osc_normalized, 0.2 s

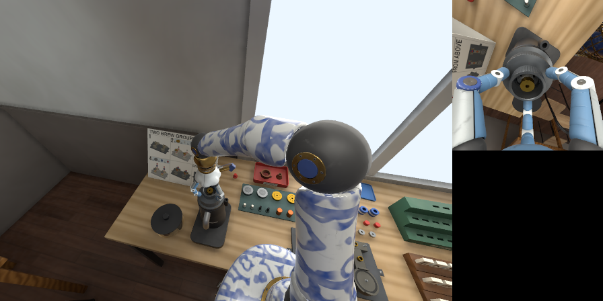R 344 313 259, 1 0 -100, -100 -1 -1, 69, tips 0 -43 146, 37 21 147, -37 21 146. Base. Camera 19 170 845, 68 16 -72, 23 -97 0

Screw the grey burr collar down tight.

[0.001, 0.001, 0.005, -0.001, 0.001, 0.064, 0.01, 0.000, 0.000, 0.000, 0.000, 0.000, 0.000, 0.000, 0.000, 0.000, 0.000, 0.000, 0.000]
